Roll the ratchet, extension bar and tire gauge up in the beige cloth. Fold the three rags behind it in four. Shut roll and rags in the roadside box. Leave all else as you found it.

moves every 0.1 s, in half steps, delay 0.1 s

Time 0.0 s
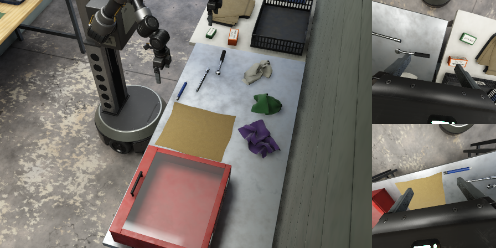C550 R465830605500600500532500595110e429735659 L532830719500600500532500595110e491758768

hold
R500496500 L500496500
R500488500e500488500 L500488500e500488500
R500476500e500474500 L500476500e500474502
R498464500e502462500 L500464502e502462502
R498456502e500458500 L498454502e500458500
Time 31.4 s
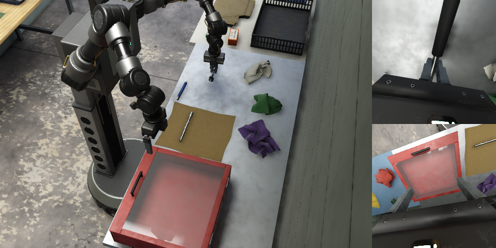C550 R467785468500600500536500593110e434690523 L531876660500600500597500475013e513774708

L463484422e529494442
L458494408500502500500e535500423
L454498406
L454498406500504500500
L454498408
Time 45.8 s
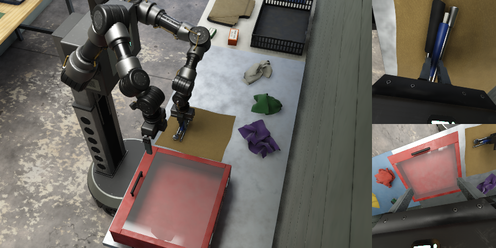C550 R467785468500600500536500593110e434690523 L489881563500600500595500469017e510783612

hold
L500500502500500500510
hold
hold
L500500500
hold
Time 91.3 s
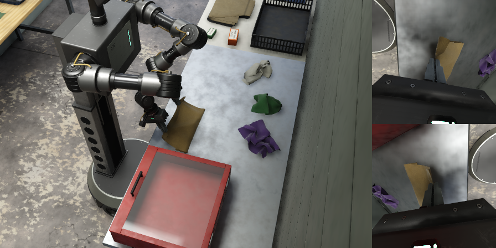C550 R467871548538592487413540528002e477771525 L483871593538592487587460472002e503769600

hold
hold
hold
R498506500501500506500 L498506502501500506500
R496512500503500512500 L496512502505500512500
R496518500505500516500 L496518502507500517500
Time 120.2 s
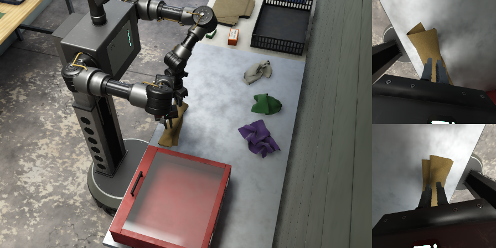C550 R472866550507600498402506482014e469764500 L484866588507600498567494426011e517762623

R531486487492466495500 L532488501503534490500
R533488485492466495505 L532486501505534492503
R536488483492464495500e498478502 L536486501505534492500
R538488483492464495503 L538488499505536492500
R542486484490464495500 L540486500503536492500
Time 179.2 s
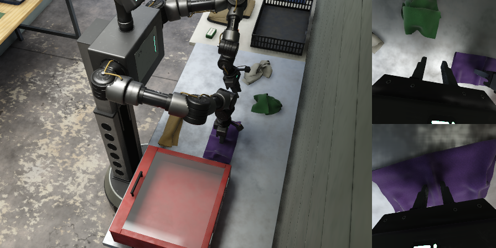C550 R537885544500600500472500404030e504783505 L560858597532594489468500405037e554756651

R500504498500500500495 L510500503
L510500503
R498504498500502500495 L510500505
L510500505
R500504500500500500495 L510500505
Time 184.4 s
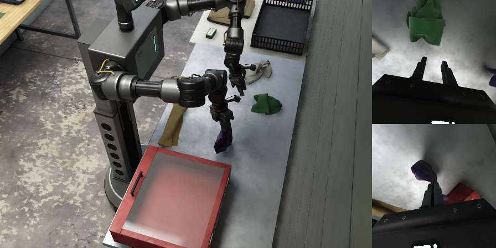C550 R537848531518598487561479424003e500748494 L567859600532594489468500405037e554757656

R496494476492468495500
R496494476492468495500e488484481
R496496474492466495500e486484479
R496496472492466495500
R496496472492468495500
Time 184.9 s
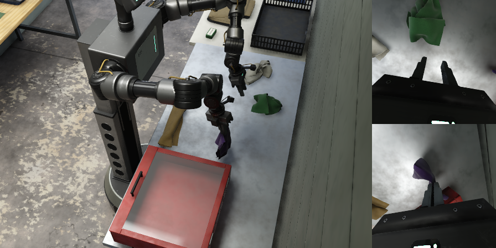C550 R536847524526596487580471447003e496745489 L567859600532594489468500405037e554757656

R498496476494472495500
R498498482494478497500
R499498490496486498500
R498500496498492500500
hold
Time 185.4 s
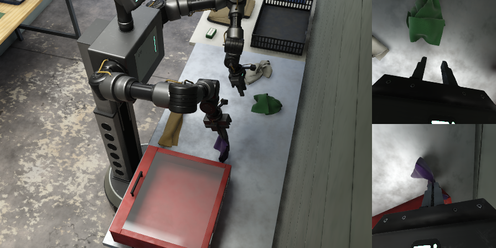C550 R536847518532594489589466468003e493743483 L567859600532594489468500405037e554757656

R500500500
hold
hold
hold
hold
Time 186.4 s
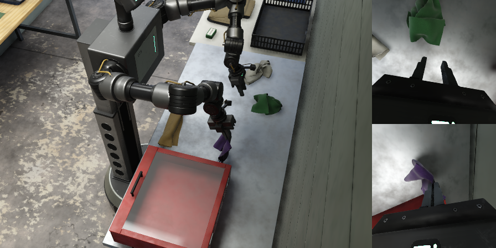C550 R545847515536593488588463469003e493745482 L566858600532594488468500405037e554757656

R403650530490500475500e532616521
R368640545491500471500e530636529
R405594534492500471500e522620542
R440564521492500473500
R463546513492500475500
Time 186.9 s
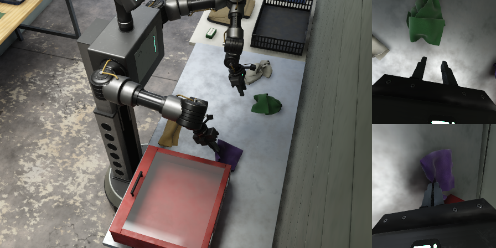C550 R528876520555581481577442473003e500772488 L566858600532594489468500405037e554757656

R477534510492500479500
R481524508493500483500
R490512505495500490500
R496504502
R500500498498500498500
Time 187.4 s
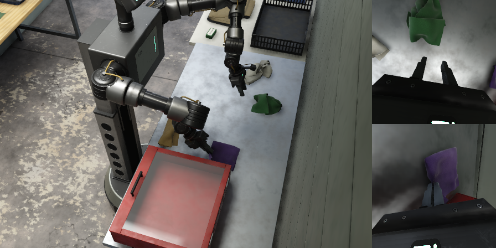C550 R523882523566571477567430477003e503789502 L567859600532594489468500405037e554757656

hold
hold
hold
hold
hold
hold
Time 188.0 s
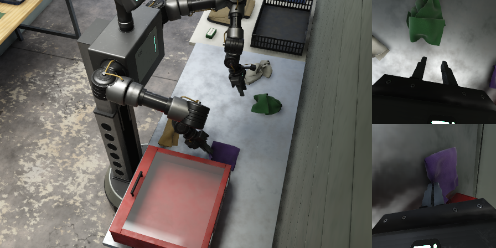C550 R523882523567571477567429477003e503790503 L567859600532594489468500405037e554757656

hold
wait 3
R498502500
R494502501500500500507
R494500501e505500514
R494498501500500500515e508492521
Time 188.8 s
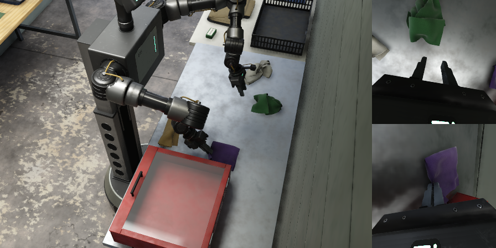C550 R522883523567571477567430477003e503790503 L567859600532594489468500405037e554757656

R496494502e508490525
R492496503e508492527
R490496503500500502500e508490525
R486498505502500504500e506486523
R482498504502500504500e505494514
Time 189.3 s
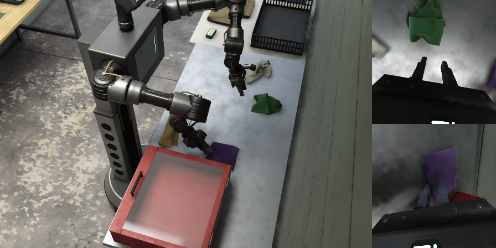C550 R520882524566572477568430477018e505788509 L567859600532594489468500405037e554757657

R479494508501500506500e503496508
R477492508503500508500e504486504
R479488506505502510504e504470500
R483488507509508513500e504462482
R487486507515516517508e496456455
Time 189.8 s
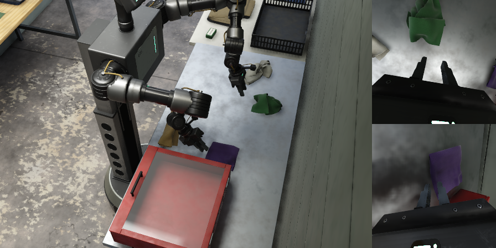C550 R515880525560577479572436474018e506784512 L567859600532594489468500405037e554757656

R493480509517520518500e495458443
R495474512519520518505e491454447
R495470516519518518500
R498466520519518518503
R498464520517518518500
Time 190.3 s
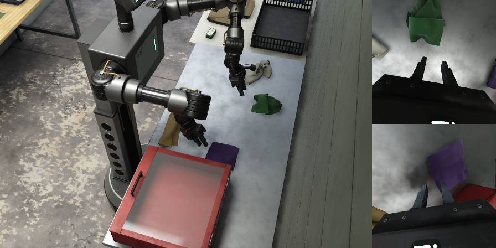C550 R513874529544588483575453452034e504772500 L567859600532594489468500405037e554757656

R498464520517518516500
R499470514513514513500
R501478510509508509500
hold
R500496502502502502503
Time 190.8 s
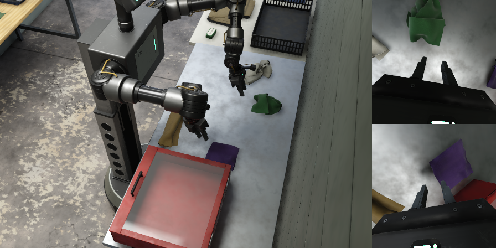C550 R513866532532594489572468439034e502763494 L567859600532594489468500405037e554757656

hold
R500500500500500500500
hold
hold
hold
L510506497500494502500
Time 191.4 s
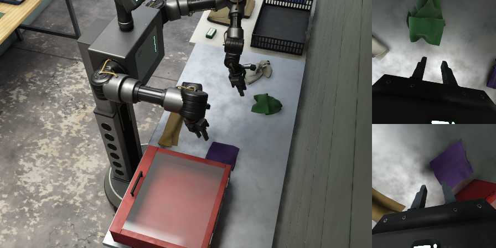C550 R513866533532594489572468439037e501763493 L567859600532594489468500405037e554757656

L521514494502486502500
L531520493502476504500
L537524491500470504500
L537526489500468504500
L535526491500470504500
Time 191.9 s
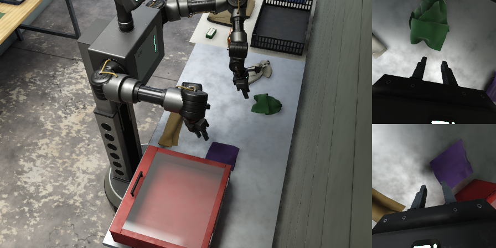C550 R513866533532594489572468439037e501763493 L573863598531595494483499402037e555760652

L533522491500470504500
L529522494500468504500
L525520494502468504500
L521520494502470504500
L517522493500470502500e499520466
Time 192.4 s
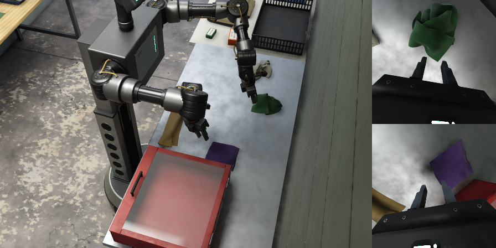C550 R513866533532594489572468439037e501763493 L581869596527596503511500401037e555767644

L514526497500470502500e499522468
L514530497500470502500
L512532497500474500500
L506526497500480500500
R500500500 L502516498500484500500
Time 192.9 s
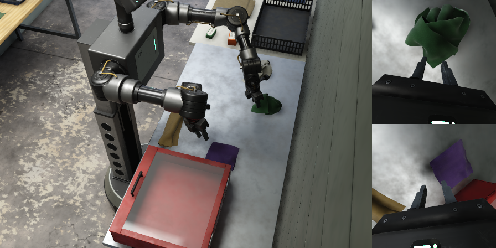C550 R513866533532594489572468439037e501763493 L585876595524597510537500407037e554774636

L500506498
hold
hold
hold
R500500502502508500500 L502506500
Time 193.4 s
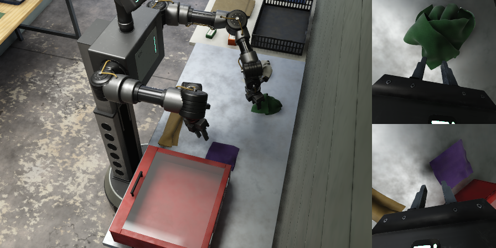C550 R513866533532594489572468439037e501763493 L585878595523597511544500410037e554776634

R502498504506516503500 L504514500
R501498508510524503500 L504522500
R503498508512532503500 L504524500
R503498510514534503500 L502520500
R503496510514532505500 L502514500
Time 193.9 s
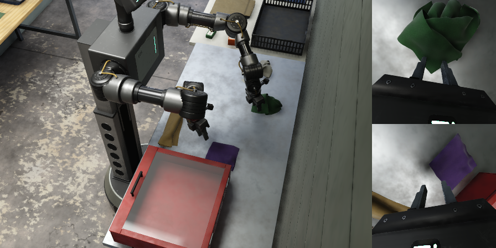C550 R514866534528596490559475423037e501763493 L586883595523597511544500410037e553779633

R501496512514532505500 L500510500
R503496512514534503500 L498508498
R503496510514532503500e498496496 L498506500
R503498510514532505500 L500506500500500500497
R503498510514534505500 L500508500
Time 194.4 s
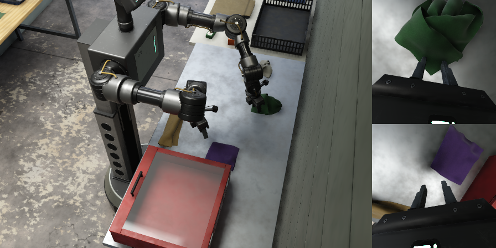C550 R514864537522597495534487407037e500763491 L586885595523597511544500410037e553781632

R505498512514534505500 L500508500500500500496
R505496512512532505500
R505496510512532503500 L500508502500500500495
R505496510514532503500
R505498512514534505500 L500508502500500500496
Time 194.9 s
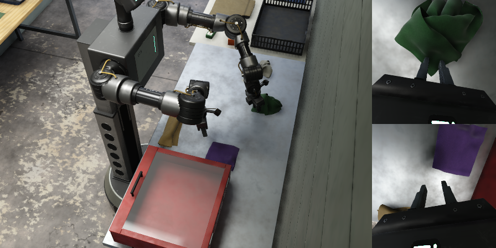C550 R515864540518598500505500400037e499764488 L586885595524597511544500410025e553781632

R505498510514534505500
R505496512514532503500 L500508502500500502495
R507496513514532503500
R507496511514534505500 L500508500500500500496
R505496510514534505500
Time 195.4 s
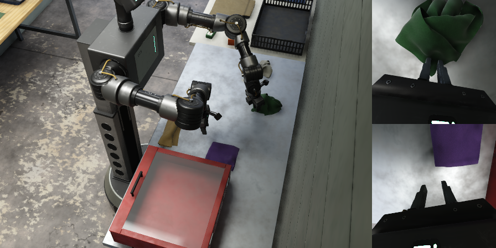C550 R516863543515599508474512404037e498766485 L586885595523597511544500410013e553781632

R505498512514532505500 L500508502500500500497
R507498513514532503500
R507496511512534503500e495504492 L500508502500500502497e500506500
R505496512512532505500e497502492 Le500504496
R505496512514532505500e497506488 L500508500500500500495
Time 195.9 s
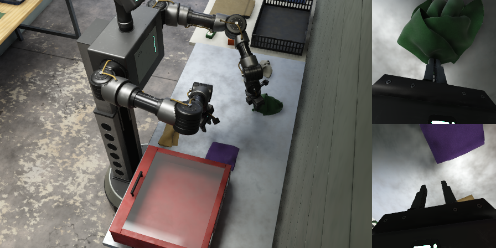C550 R517862546515598515446521419037e496769481 L586885595523597511544500410004e553781632

R507496513514532505500
R505498508512528503500
R505500507508522503500
R504498504506514503500
hold
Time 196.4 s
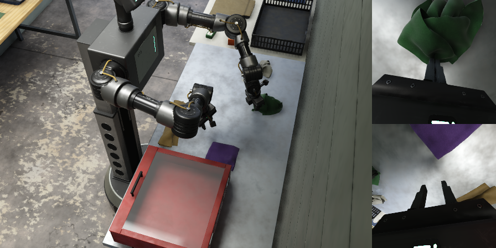C550 R518861549516596521427526437037e495771479 L586885595523597511544500410002e553780632

R502500502502502500500
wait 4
R502502498
hold
hold
R502500500
hold
hold
L500500502
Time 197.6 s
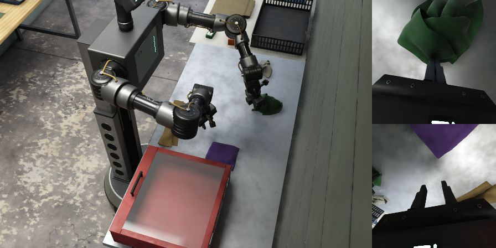C550 R519861549516596522426527438037e494771478 L586885595523597511544500410002e553780632

L500490502
L502478500
L500466500500502500500
L496458500502512502500
L496450500500524504500
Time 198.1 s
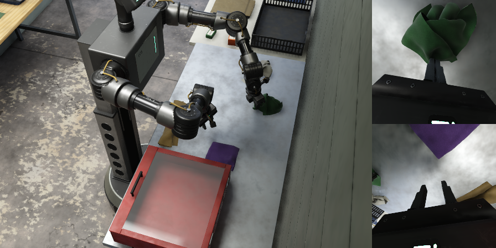C550 R519861549516596522426527438037e494771478 L586880595523597511542500409002e554777633

L492436501499530506500
L490420503499530506500
L488410505500528504500
L486408505500528504500
L486408503500526504500
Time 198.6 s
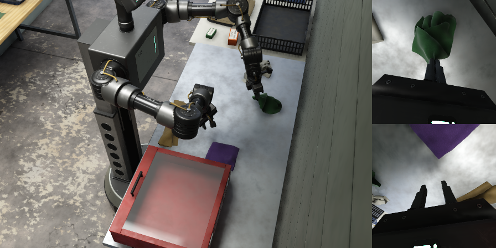C550 R519861549516596522426527438037e494771478 L584860595522597504518500402002e555763641

R500500500 L486410505500524504500e490428527
L486410505500524504500
L483410507499524506500
L481410506499526506500
L481412508500528504500
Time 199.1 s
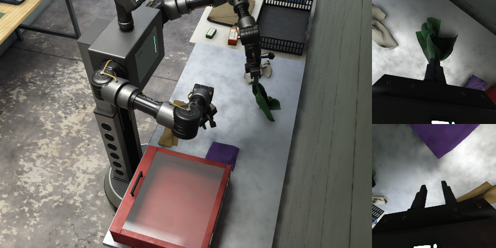C550 R519861549516596522426527438037e494771479 L580836597519598499495500400002e552745650

L481416506502530502500
L481424508502532502500
L481430508500534502500
L481432510500534502500
L479434514500536500500e473454530
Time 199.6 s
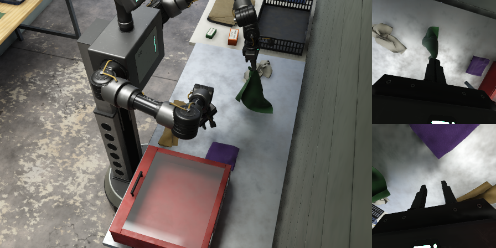C550 R519861549516596522426527438037e494771479 L575815599516599494467500406002e547732658

L479434514500536500500
L477436516500534500500
L477438516500534500500
L476440518500534500500
L476440520500534502500
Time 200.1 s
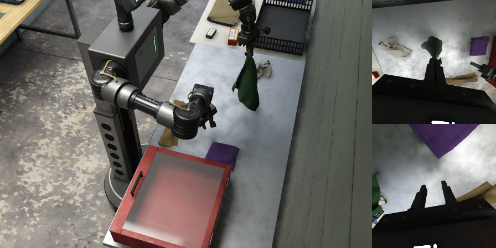C550 R519861549516596522426527438037e494771479 L569798603514598489438500421002e540721667

L474444520500532502500e465460527
L476452518500530500500e462456521
L481462512500524500500
L487474509500516500500
L496488504
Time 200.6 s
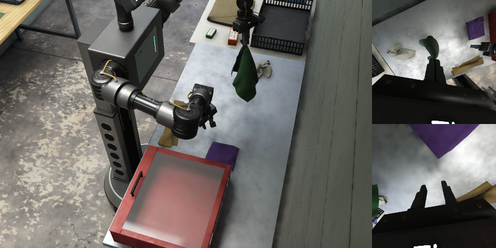C550 R519861549516596522426527438037e494771479 L563786607510598486420500440002e532712674

L500498502
L500500500
L498500500500502500500
hold
hold
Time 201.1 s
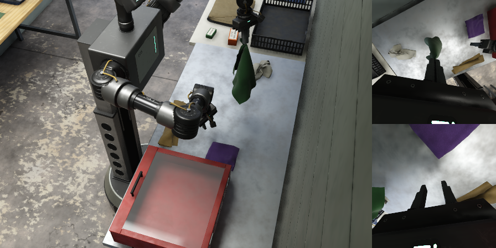C550 R519861549516596522426527438037e494771479 L563785608510598486419500441002e531712675

hold
hold
hold
hold
hold
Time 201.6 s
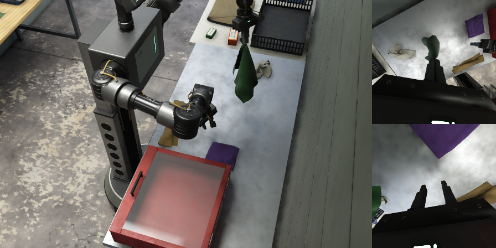C550 R519861549516596522426527438037e494771479 L563785608510598486419500442002e531712675

hold
hold
hold
hold
hold
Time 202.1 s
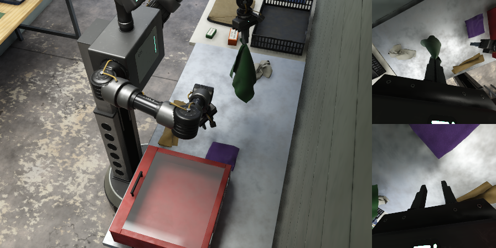C550 R519861549516596522426527438037e494771479 L563785608510598486419500441002e531712675

hold
hold
hold
hold
hold
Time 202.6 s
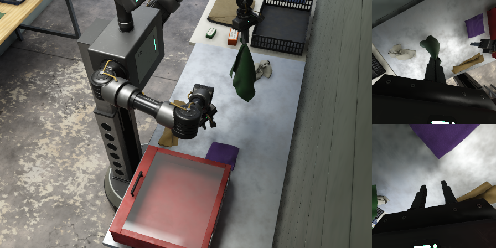C550 R519861549516596522426527438037e494771479 L563785608510598486419500441002e531712675

hold
hold
hold
hold
hold
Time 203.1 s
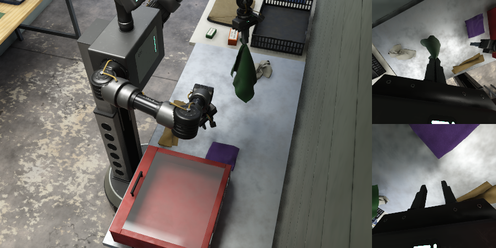C550 R519861549516596522426527438037e494771479 L563785608510598486419500441002e531712675

hold
hold
hold
hold
hold
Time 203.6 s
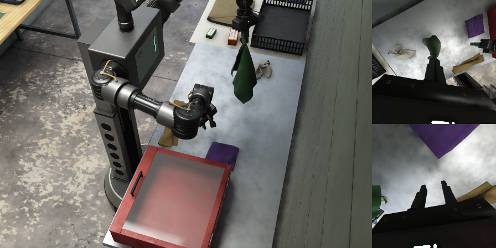C550 R519861549516596522426527438037e494771479 L563785608510598486419500441002e531712675

hold
hold
hold
hold
hold
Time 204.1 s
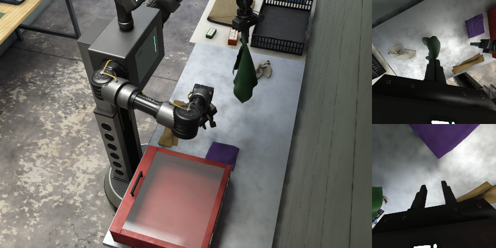C550 R519861549516596522426527438037e494771479 L563785608510598486419500441002e531712675

hold
hold
hold
hold
hold
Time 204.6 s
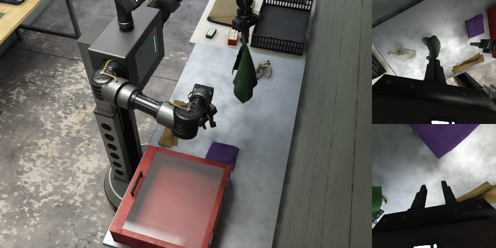C550 R519861549516596522426527438037e494771479 L563785608510598486419500441002e531712675

hold
hold
hold
hold
hold
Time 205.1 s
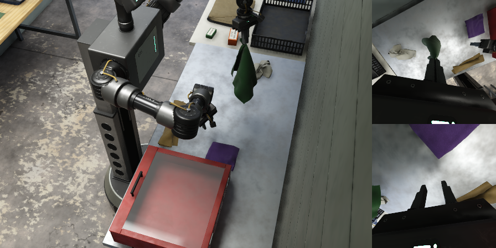C550 R519861549516596522426527438037e494771479 L563785608510598486419500441002e531712675

hold
hold
hold
hold
hold
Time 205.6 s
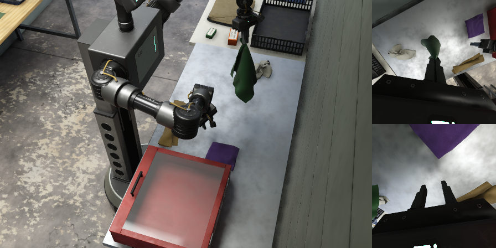C550 R519861549516596522426527438037e494771479 L563785608510598486419500441002e531712675

hold
hold
hold
hold
hold
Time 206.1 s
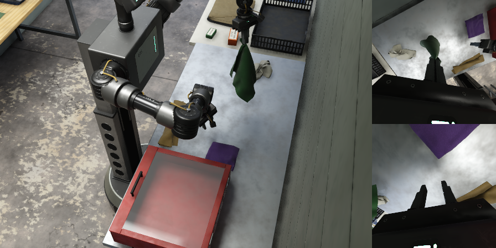C550 R519861549516596522426527438037e494771479 L563785608510598486419500441002e531712675

R502496502506504501500
R503492506512510503500
R503488510518516506500
R505486512523518508503
R507484515525520508500
